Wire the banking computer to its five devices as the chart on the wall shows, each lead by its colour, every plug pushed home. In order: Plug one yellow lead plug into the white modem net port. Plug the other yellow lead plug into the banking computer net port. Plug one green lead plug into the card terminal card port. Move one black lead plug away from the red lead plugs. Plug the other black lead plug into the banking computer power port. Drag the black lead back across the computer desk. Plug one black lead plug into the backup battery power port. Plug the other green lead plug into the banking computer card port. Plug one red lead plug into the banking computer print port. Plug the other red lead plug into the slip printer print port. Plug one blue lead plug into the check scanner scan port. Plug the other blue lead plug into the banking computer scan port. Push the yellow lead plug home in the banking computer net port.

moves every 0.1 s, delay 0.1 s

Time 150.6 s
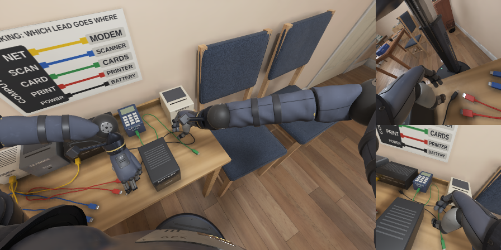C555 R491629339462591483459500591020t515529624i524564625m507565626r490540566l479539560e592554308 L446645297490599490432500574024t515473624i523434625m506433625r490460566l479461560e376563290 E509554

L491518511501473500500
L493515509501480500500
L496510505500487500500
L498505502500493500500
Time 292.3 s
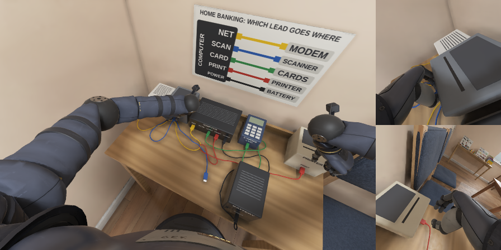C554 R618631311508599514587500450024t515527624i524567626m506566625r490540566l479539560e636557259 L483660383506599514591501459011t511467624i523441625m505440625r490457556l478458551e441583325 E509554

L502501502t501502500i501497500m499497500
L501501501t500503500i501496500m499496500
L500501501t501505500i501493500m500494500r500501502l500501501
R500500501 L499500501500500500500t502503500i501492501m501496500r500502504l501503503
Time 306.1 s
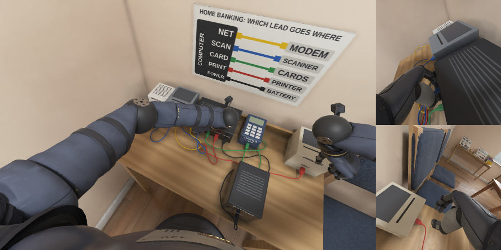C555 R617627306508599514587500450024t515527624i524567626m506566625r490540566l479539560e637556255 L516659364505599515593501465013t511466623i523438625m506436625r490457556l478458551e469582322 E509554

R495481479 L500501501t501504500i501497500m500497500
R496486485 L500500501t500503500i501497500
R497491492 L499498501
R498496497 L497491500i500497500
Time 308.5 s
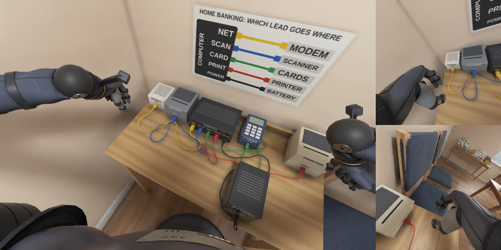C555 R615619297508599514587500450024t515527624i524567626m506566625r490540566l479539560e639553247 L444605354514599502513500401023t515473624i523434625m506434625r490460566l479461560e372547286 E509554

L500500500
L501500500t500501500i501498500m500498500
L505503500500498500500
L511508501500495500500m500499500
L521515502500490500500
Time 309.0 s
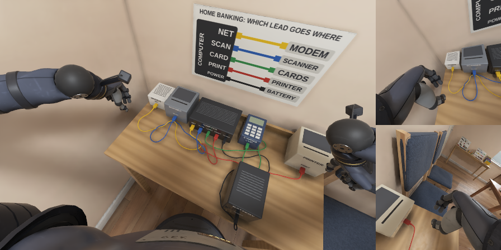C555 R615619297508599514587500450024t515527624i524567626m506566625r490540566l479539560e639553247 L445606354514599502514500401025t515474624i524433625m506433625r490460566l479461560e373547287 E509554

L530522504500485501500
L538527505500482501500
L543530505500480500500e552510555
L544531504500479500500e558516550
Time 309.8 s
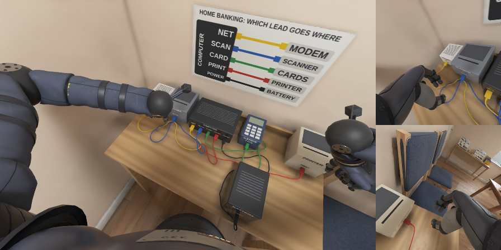C555 R614619297508599514587500450024t515527624i524567626m506566625r490540566l479539560e639553247 L477629358511599508563500422026t515474624i524432625m506433625r490460566l479461560e411559324 E509554

L543530504500479500500
L539528503500481500500
L533523503501485500500
L523515502501489500500
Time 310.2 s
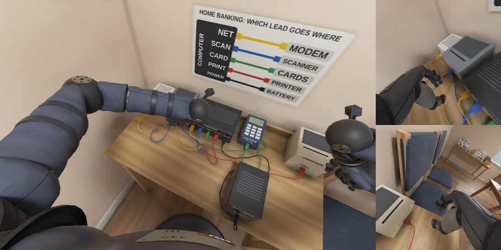C555 R614619297508599514587500450024t515527624i524567626m506566625r490540566l479539560e639553247 L495642360508599511584499446026t515474624i524432625m506433625r490460566l479461560e438571329 E509554

L513509502500493500500
L505504501
L501501500
hold
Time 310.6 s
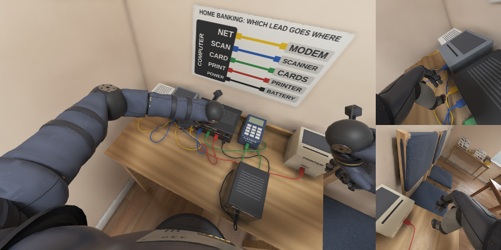C555 R614619297508599514587500450024t515527624i524567626m506566625r490540566l479539560e639553247 L502647361506599512590500456026t515474624i524432625m506433625r490460566l479461560e448576328 E509554

hold
L501505503501500500500i500499500
L503511506501499500500t500496499i499501500m500502499r500500499l500500499
L505518509501498499500t500499500m500501500r500499500l501500500
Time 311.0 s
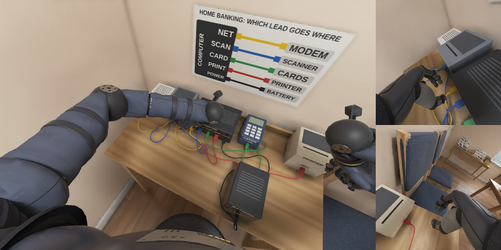C555 R614619297508599514587500450024t515527624i524567626m506566625r490540566l479539560e639553247 L503649362506599513590500456026t515474624i524432625m506433625r490460566l479461560e449576328 E509554

L506523511502498499500t500496500m500501500l500500499
L505522510502498499500t501492498i500503499m500503499r500500497l501499498
L504517506t501488497i500505499m500506498r500500497l501500497
L502510503t500504501i501499501m500499501r500500501l500500501
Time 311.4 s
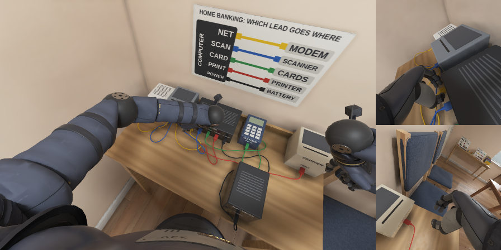C555 R614619297508599514587500450024t515527624i524567626m506566625r490540566l479539560e639553247 L505658366507599514591500459017t516467623i523435624m506436624r490459564l479461558e454581325 E509554

L500505501t499509502r500500502
Lt500510503i500497501m500496502r500500502l500500502
Lt500504501m500498500
L500500500t500501500
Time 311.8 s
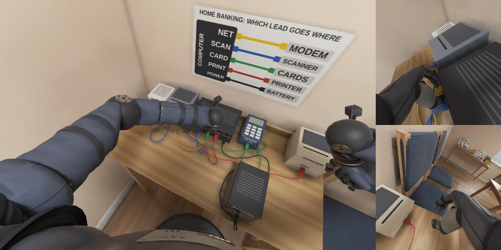C555 R615619297508599514587500450024t515527624i524567626m506566625r490540566l479539560e639553247 L506660366507599515591500459026t515474625i524433626m506433626r490460566l479461559e456582324 E509554

Lt500499500
Lt500493500i500505500m500504500
L500500500m500505500
Lt500494500i500506500m500505500
Lt500494500i500506500m500505500
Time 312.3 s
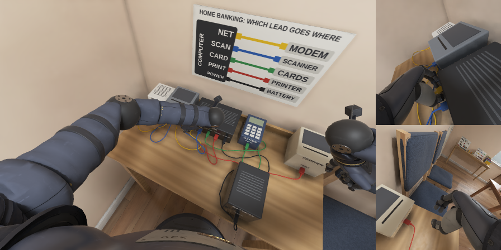C555 R614619297508599514587500450024t515527624i524567626m506566625r490540566l479539560e639553247 L506660367507599515591500459016t515468625i524437626m506437625r490460566l479461559e456582325 E509554

Lt500499500i500501500m500505500
Lt500492498i499504499m500503499
Lt502479492i498511496m499508496r500500498l500499498
Lt504467485i497517493m499513492r500500497l501500497
Lt504465483i497518492m499516492l501500497
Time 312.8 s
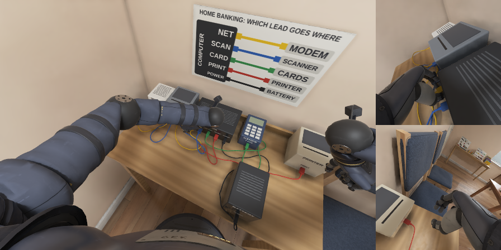C555 R614619297508599514587500450024t515527624i524567626m506566625r490540566l479539560e639553247 L506660367507599515591500459012t515466625i523439626m506439625r490460565l479461559e456582325 E509554

Li497519492r500500497l501500498
Lm499516492r500500497l500500498
Ll500500498
Lr500500497l500500498
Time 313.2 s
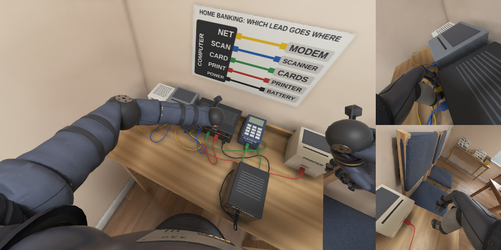C555 R614619297508599514587500450024t515527624i524567626m506566625r490540566l479539560e639553247 L506660367507599515591500459010t515465624i523439625m507439625r490460561l479461556e456582324 E509554

L500499501499501500500
L500499502499502501500r500499497l500499498
L501499503499502501500
L502499505499501501500
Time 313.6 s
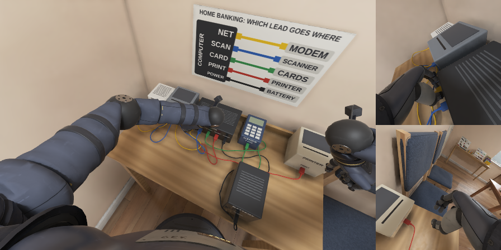C555 R615619297508599514587500450024t515527624i524567626m506566625r490540566l479539560e639553247 L506660367506599513590500457010t515465624i523439625m507439625r490459558l479460553e457582325 E509554

L504499506499500500500r500499499l500499499
L506499507500499500500
L506500507501498499500
L507500508501498499500t507467484m498517492r499499499l500499499
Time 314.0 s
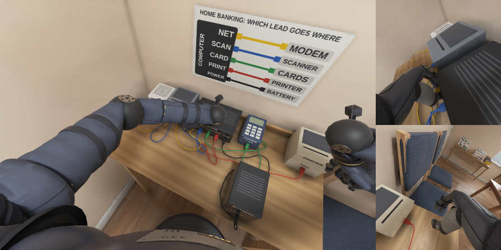C554 R615619297508599514587500450024t515527624i524567626m506566625r490540566l479539560e639553247 L507660368505599512591500458010t512465624i522439625m507439625r490458557l478459552e459582325 E509554

hold
hold
hold
hold
Lt504482494i500510497m501509497
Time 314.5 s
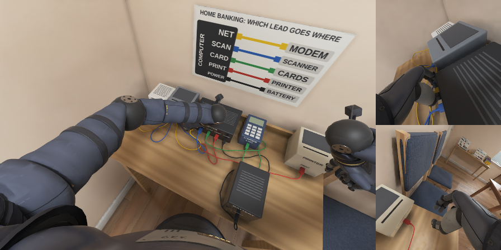C554 R615619297508599514587500450024t515527624i524567626m506566625r490540566l479539560e640553247 L507660369505599512592500460010t511464624i522439625m505438625r490458556l478458551e461582325 E509554

L505500505t501500500i500501500m500501500
L504500504t500502500i500499500m500499500
L502501503t501503500i500498500m499498500
L501501501t501503500i500497500m500497500
L500501500t502507500i501494500m500495499r500501502l500501501
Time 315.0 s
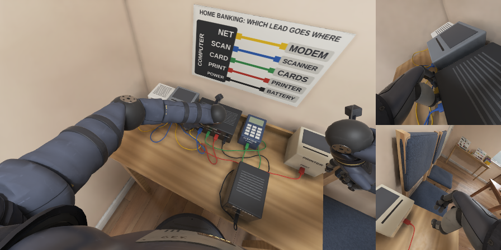C555 R615619297508599514587500450024t515527624i524567626m506566625r490540566l479539560e639553247 L507660368505599512592500460015t510467624i521437626m505436626r490458556l478458551e460582324 E509554

R499500501 L499501501t503505500i502494499m501495499r501503503l501503503
L498499501i502494499m501498499r500502506l500501504
L498494500t502501500i503494500m501502500r500501504l501501503
R500500501 L497488499t502501500i503495501r500500503l500499504
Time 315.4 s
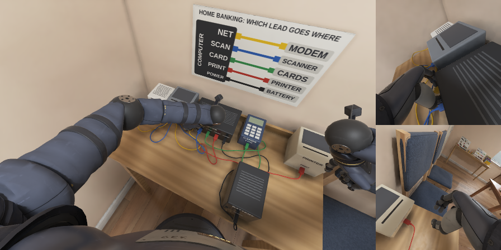C555 R614619297508599514587500450024t515527624i524567626m506566625r490540566l479539560e639553247 L506660368506599513591500460024t513472624i522435625m505431625r490460559l478460553e458582324 E509554

L494479496500502500500r500500502l501501504
L489472494500504500500r500500502l501501504
L479468492500509500500i499503500r500500502
R500500499 L469465491499514500500i499504500r500500502l500500501
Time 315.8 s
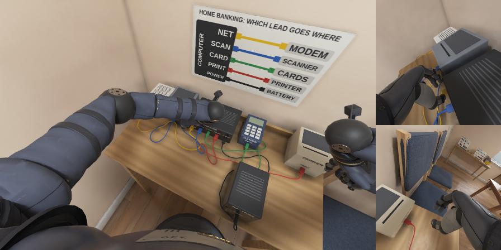C555 R614619297508599514587500450024t515527624i524567626m506566625r490540566l479539560e639553247 L503652366506599513590500457026t515473624i525429625m506433625r490460563l479461558e452577327 E509554

L460465491499519500500i499504500r500500502
R499499499 L454467492500522500500
L453468491500522500500e432474488
L453467491499522500500e433473480
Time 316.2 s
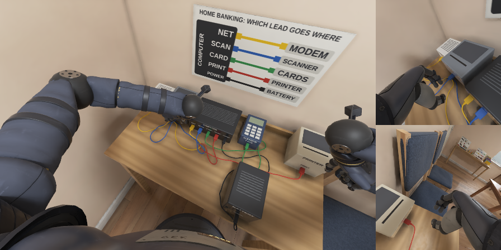C555 R614619297508599514587500450024t515527624i524567626m506566625r490540566l479539560e639553247 L490638363509599511578500437025t515473624i524433625m506433625r490460565l479461559e427565328 E509554

L454467492499522500500
L454467491500522500500
L453467491500523500500
L454468491499522500500
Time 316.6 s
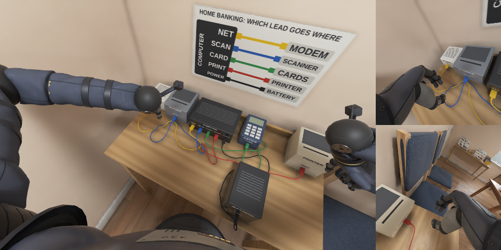C555 R614619297508599514587500450024t515527624i524567626m506566625r490540566l479539560e639553247 L467622358512599507549500413024t515473624i524434625m506433625r490460566l479461559e397553316 E509554

L458471492499520500500
L464474494500518500500
L475481496500513500500
L485489498500507500500
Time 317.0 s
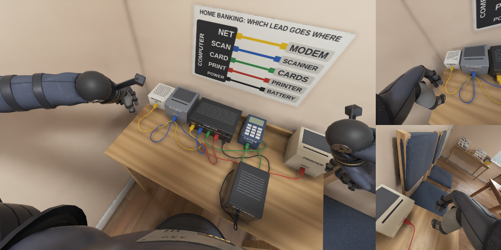C555 R614619297508599514587500450024t515527624i524567626m506566625r490540566l479539560e639553247 L449609355514599502519500402024t515473624i524434625m506433625r490460566l479461559e376547292 E509554

L493496499500503500500
L498499500
hold
hold
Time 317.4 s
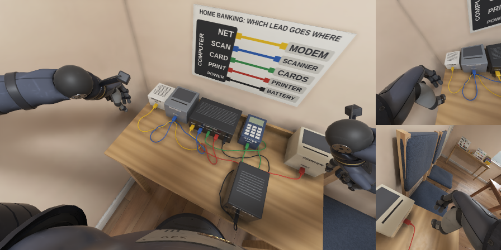C555 R614619297508599514587500450024t515527624i524567626m506566625r490540566l479539560e639553247 L444606354514599502513500401024t515473624i524434625m506433625r490460566l479461559e372547286 E509554

hold
hold
hold
hold
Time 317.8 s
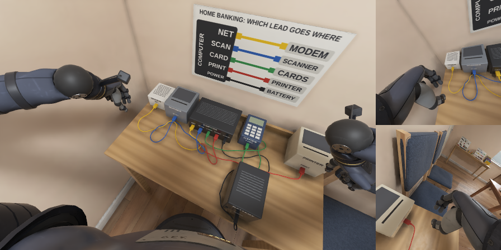C555 R614619297508599514587500450024t515527624i524567626m506566625r490540566l479539560e639553247 L444605354514599502513500401024t515473624i524434625m506433625r490460566l479461559e372547286 E509554

hold
hold
hold
hold
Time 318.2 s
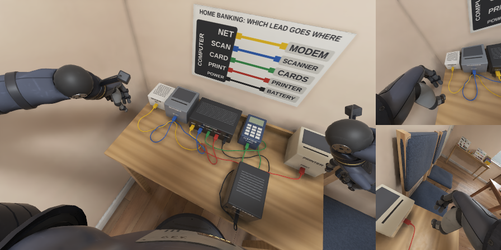C555 R614619297508599514587500450024t515527624i524567626m506566625r490540566l479539560e639553247 L444606354514599502513500401024t515473624i524434625m506433625r490460566l479461559e372547286 E509554

done
